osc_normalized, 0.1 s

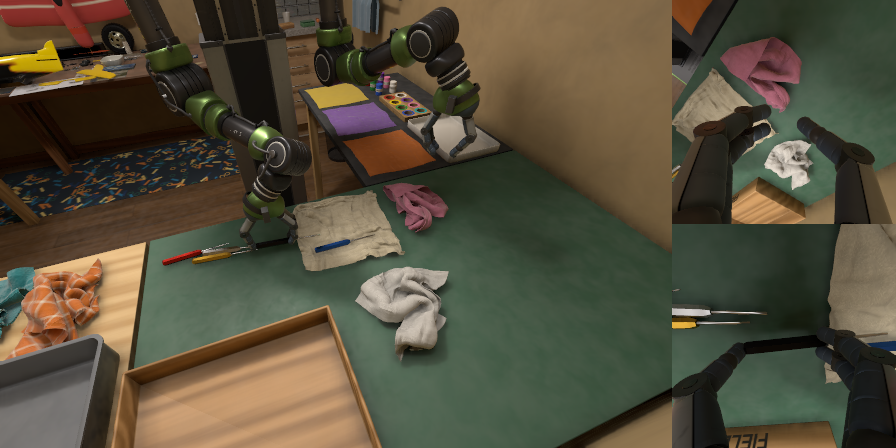R 441 -66 48, 0 -1 -100, 3 100 -1, 76, tips 0 -50 146, 12 44 147, -12 43 147. L 466 364 222, 0 0 -100, 77 64 0, 28, tips 0 23 145, 12 -22 146, -12 -22 147. Base. Camera 985 -63 600, -69 21 -70, 32 95 -4

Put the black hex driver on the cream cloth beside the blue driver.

[0.009, 0.099, 0.001, 0.000, 0.000, 0.000, 0.03, 0.000, 0.000, 0.000, 0.000, 0.000, 0.000, 0.000, 0.000, 0.000, 0.000, 0.000, 0.000, 0.000, 0.000, 0.000, 0.55, 0.000, 0.000, 0.000, 0.000, 0.000, 0.000, 0.000, 0.000, 0.000, 0.000, 0.000, 0.000]
